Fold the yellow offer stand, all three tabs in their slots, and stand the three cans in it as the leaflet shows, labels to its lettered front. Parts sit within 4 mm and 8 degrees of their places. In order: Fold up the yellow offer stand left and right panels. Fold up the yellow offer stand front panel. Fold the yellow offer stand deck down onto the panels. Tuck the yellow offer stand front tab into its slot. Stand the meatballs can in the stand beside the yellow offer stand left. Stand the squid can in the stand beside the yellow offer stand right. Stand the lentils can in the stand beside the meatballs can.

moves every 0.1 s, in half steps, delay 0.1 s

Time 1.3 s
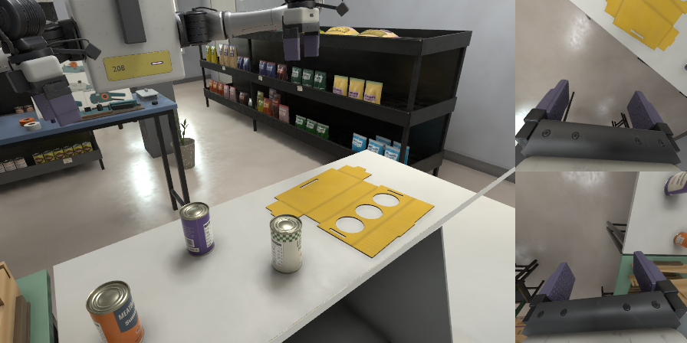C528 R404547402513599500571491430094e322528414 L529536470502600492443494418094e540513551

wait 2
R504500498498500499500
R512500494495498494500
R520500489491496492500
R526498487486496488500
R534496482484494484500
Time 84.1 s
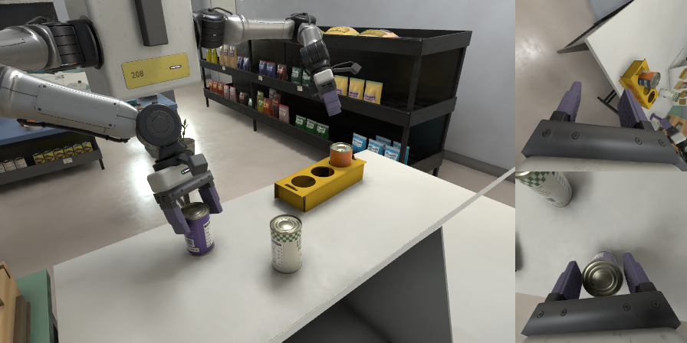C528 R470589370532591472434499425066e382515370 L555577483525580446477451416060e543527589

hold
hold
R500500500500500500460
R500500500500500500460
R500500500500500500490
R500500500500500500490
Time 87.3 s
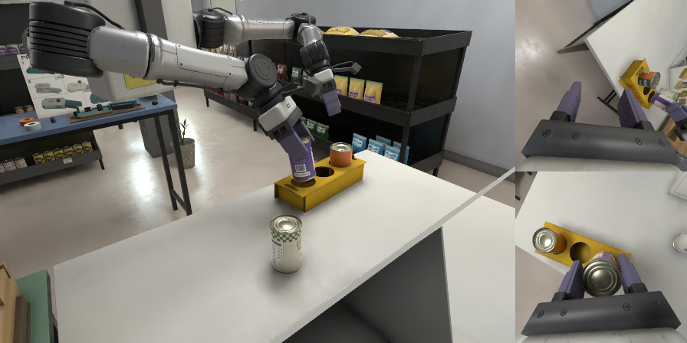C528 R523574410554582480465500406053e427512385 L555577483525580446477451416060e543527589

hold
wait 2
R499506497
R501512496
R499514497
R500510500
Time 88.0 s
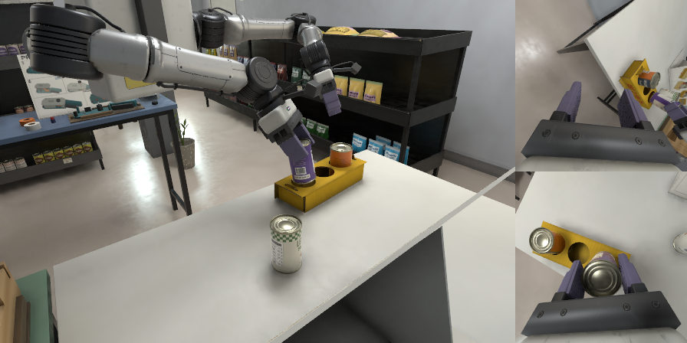C528 R523576409554582480465500406053e427513385 L555577483525580446477451416060e543527589

R496508502
R493504503501500503500
R498508499503500509500
R507510497505500513500
R506508499503500509500
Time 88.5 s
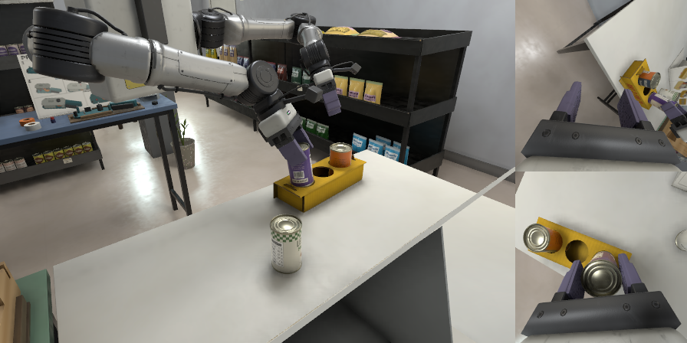C528 R522578409549585481465500406053e429514386 L555577483525580446477451416060e543527589

hold
hold
hold
R507510497503500507500
R511522495505500513500
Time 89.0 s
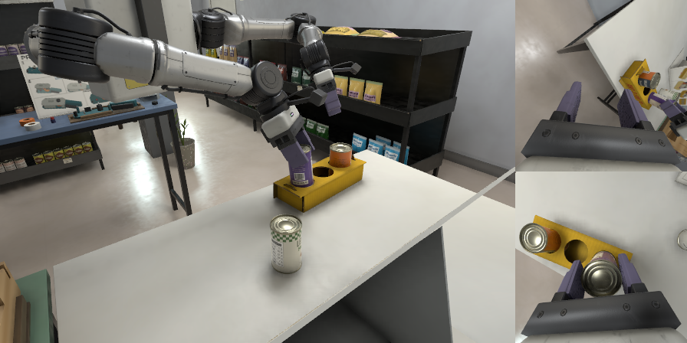C528 R523580409546587482465499406053e430514387 L555577483525580446477451416060e543527589

R509530497505500513500
R506530499503500509500
R503528499501500506500
R500522500
R500514500
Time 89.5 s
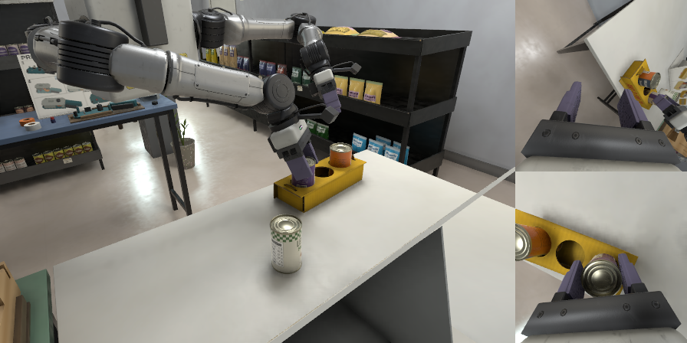C528 R525587409539591485465499406053e434519389 L555577483525580446477451416060e543527589

R500510500500500500510e503500502
hold
hold
hold
hold
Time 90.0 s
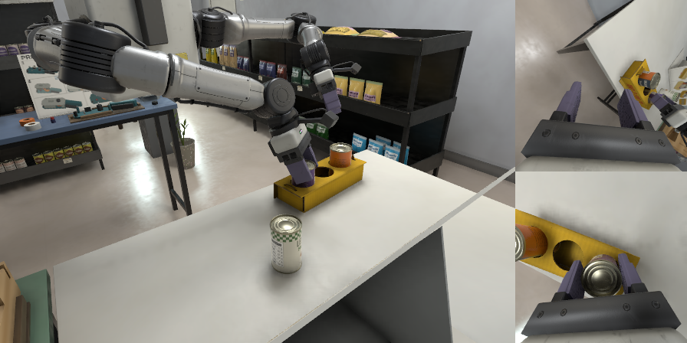C528 R525588409539591485465499406060e434519390 L555577483525580446477451416060e543527589

hold
hold
hold
R500484500
R500466500
R501452498
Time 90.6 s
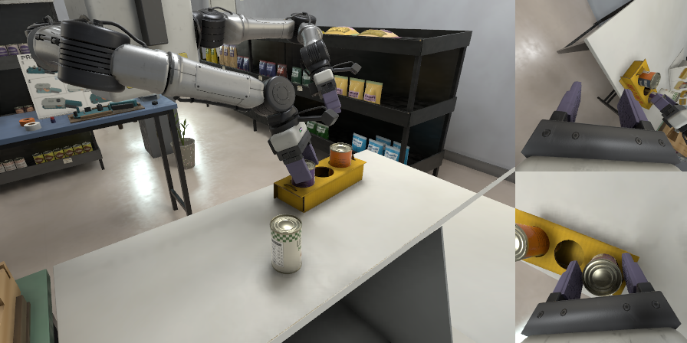C528 R524585409539591485465500406063e434517389 L555577483525580446477451416060e543527589

R498450492500504500513
R489458463503520502500
R476470432505536503500
R471482419504550505500
R471492419504556505500e490488493
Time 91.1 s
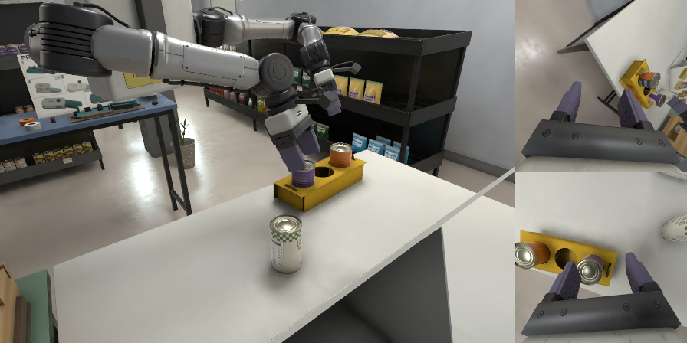C528 R521575399535592480448501415076e430512387 L555577483525580446477451416060e543527589

R474498426505556506500
R474498426505556506500
R472498427505556506500
R472498425504556505500
R472502425505546503500
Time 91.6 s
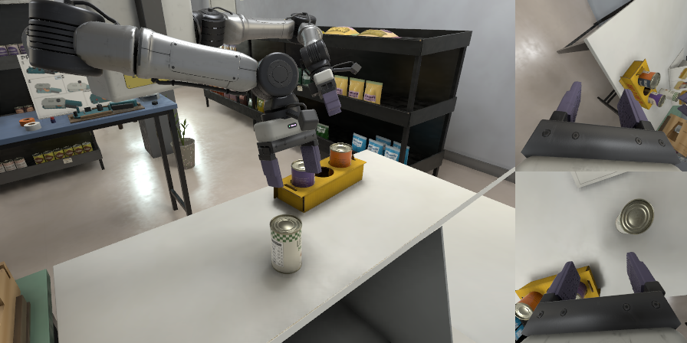C528 R513575376514595471409500458076e427512385 L555577483525580446477451416060e543527589

R473504423503532502500
R476506432501518503500
R483506451
R493506475
R498502492
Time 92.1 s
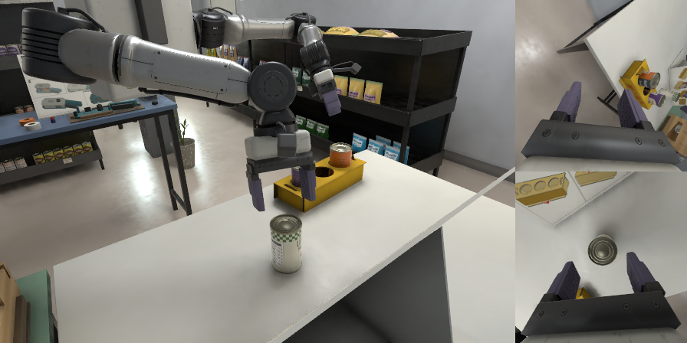C528 R508576361508595470404499472076e425514384 L555577483525580446477451416060e543527589

hold
hold
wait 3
R501516496501500498496
R501532488
R503546482
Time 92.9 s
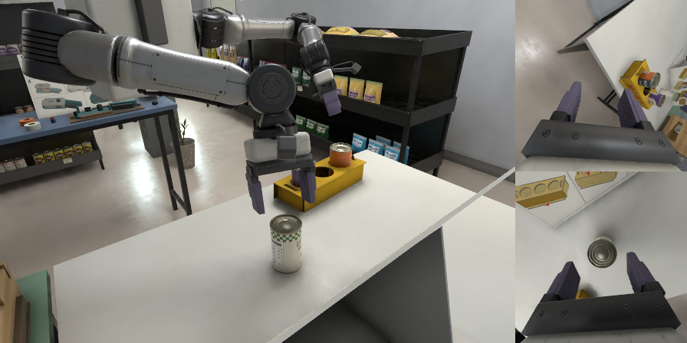C528 R508578360508595471404500472076e425516384 L555577483525580446477451416060e543527589

R504548483
R505542486498500499492
R502532489
R500518493
hold
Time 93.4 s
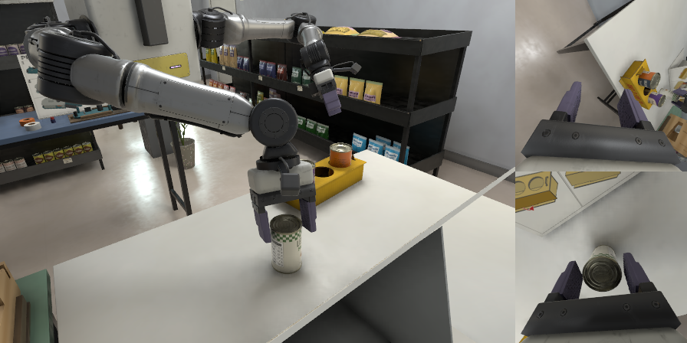C528 R509589357509595470404500472066e427523385 L555577483525580446477451416060e543527589

hold
R502500501500500500460
R500500500500500500460
R500500500500500500460
R500500500500500500490
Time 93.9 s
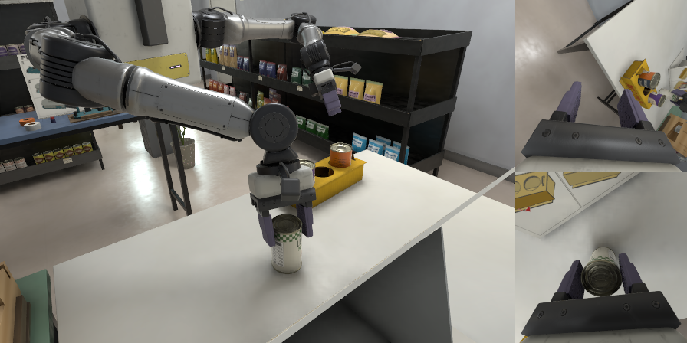C528 R509589357509595470404500472053e427523385 L555577483525580446477451416060e543527589

R500500500500500500490
R500500500500500500490
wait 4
R500474500500496500500
R500444500500492500500
R501410498500488500500
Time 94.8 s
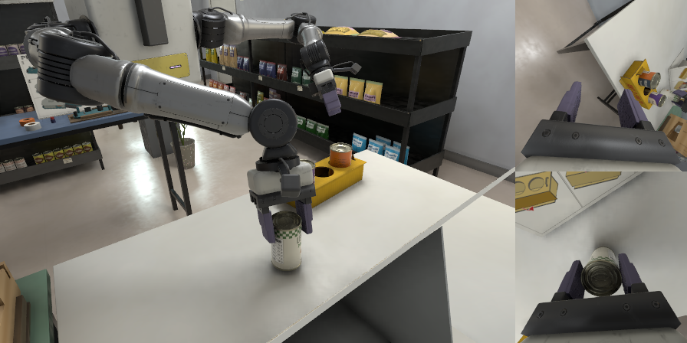C528 R509584357510595470405500469053e426520384 L555577484525580446477451416060e543527589

R503396502500484500500
R510398514501472498500e486440495
R514416529499460497500
R521450544497450498500
R527484555497444498500
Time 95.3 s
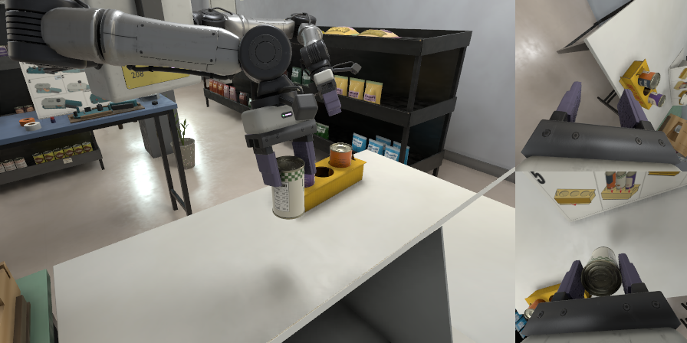C528 R512561362520594474418501442053e422507383 L555577483525580446477451416060e543527589

R530500562498444496500
R529500564499442494500
R527498560498442496500
R527500560498442496500
R529498564498442496500
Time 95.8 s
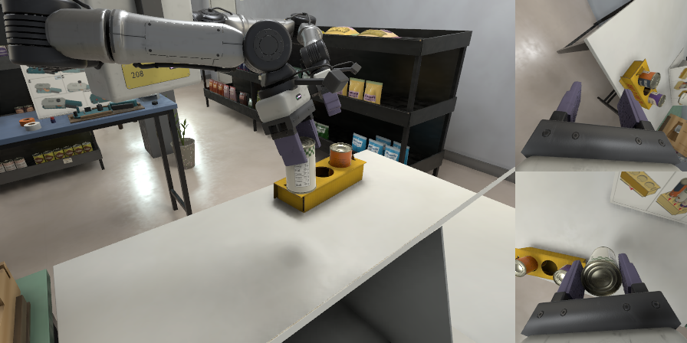C528 R519561379534593486460501408053e422509383 L555577483525580446477451416060e543527589

R527500563498442496500
R526498561499442494500
R522500559502442494500
R522498556503442495500
R521500554502442497500
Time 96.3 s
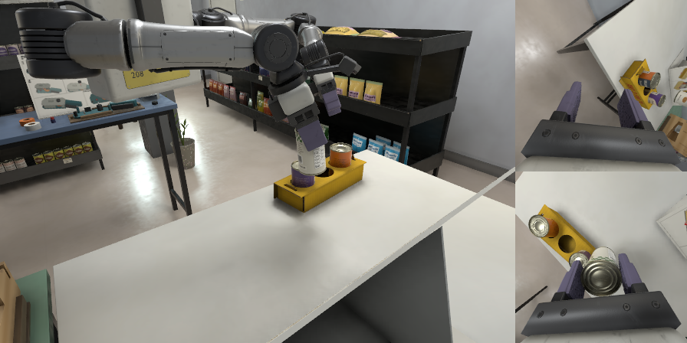C528 R526561395540591507514502401053e426514384 L555577483525580446477451416060e543527589

R522498556501442496500
R522498556501442496500
R521498558503440495500
R520500555503442495500
R519498554502442494500
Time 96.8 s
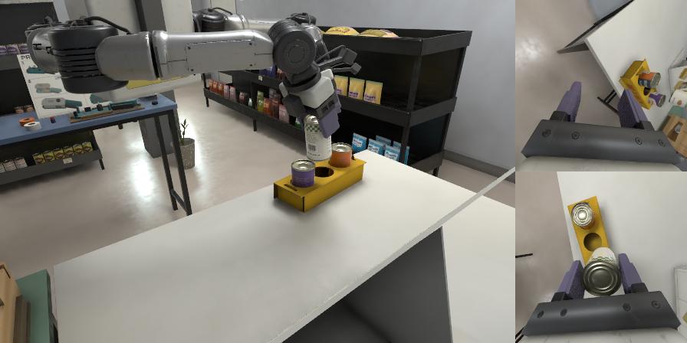C528 R532561411533589530564502423053e435520390 L555577483525580446477451416060e543527589

R517504553501444496500
R514528539501458498500
R507556525501476498500
R502562511501488498500
R499550502
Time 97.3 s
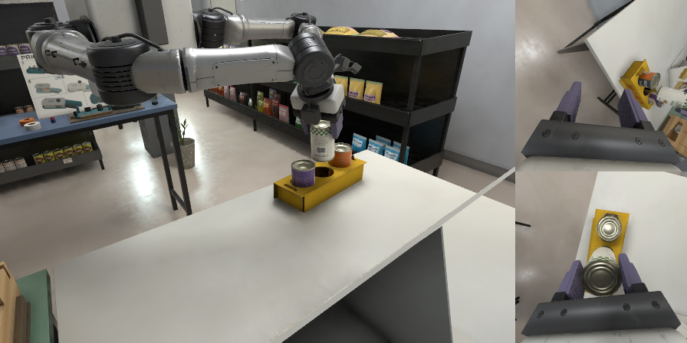C528 R534570420524588541586501448053e442528397 L555577484525580446477451416060e543527589

R501526498
R501508498
hold
hold
hold
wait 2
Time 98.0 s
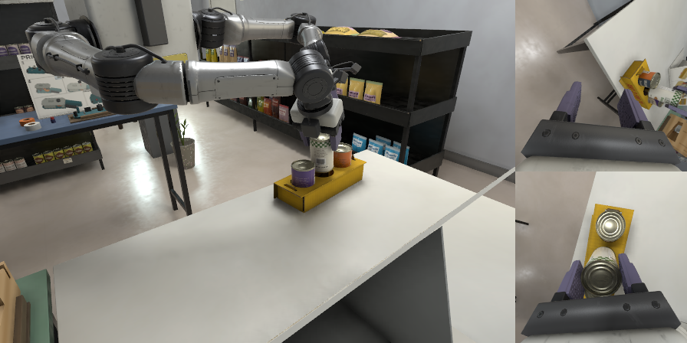C528 R534574420524588540586500449053e442530397 L555577483525580446477451416060e543527589

R501504498
R501510498
R500514500498500499500
R500512500
R498508496
R497504493
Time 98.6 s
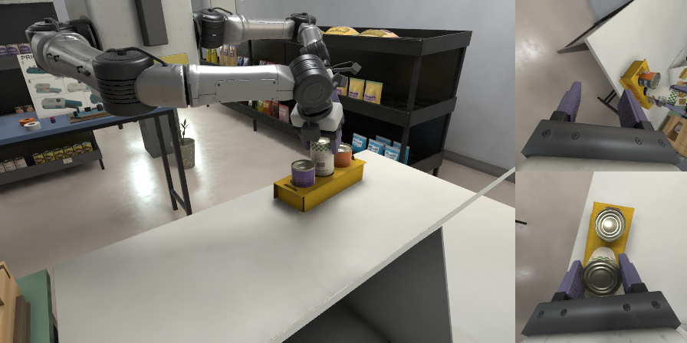C528 R534577420524588540586499448053e442531397 L555577483525580446477451416060e543527589

R499506497494500505500
R502510504487500508500
R504506505
R502502501
hold
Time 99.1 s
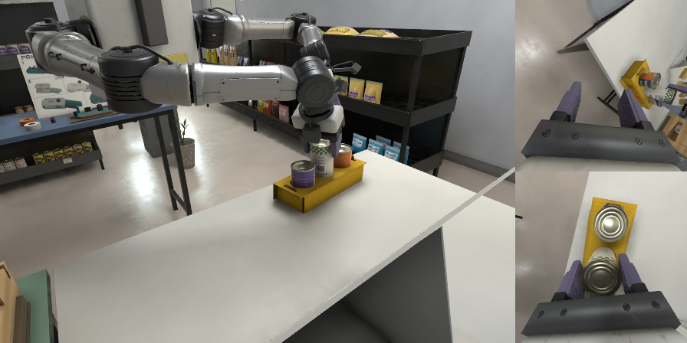C528 R535579420521591535586500449053e443530399 L555577484525580446477451416060e543527589

hold
R504510505492500504500
R506522509487500508500
R506528509487500508500
R502530504491500506500
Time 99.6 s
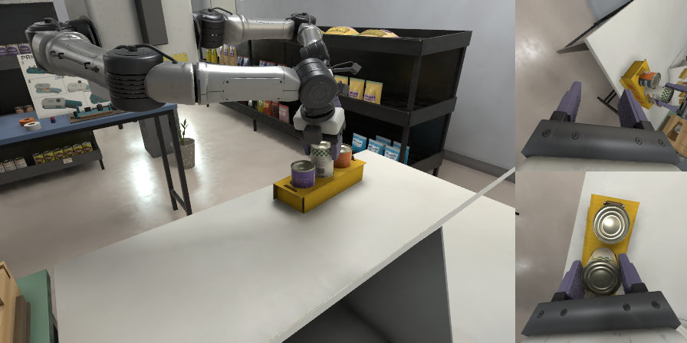C528 R535582421518594529586500449053e447530402 L555577484525580446477451416060e543527589

R501526503
R500522500
R502516501
R502510501500500500510
hold
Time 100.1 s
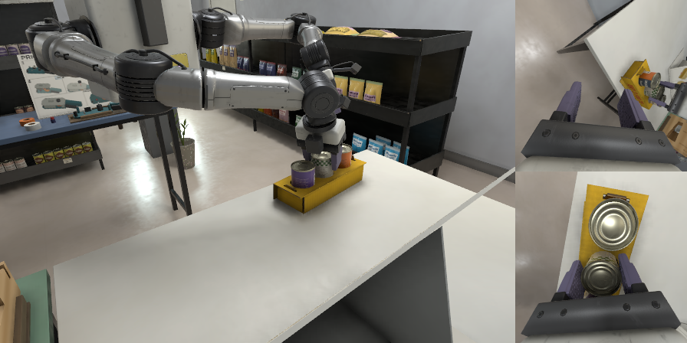C528 R536588421516595526586500449053e448533404 L555577483525580446477451416060e543527589

hold
hold
R500500500
hold
hold
hold
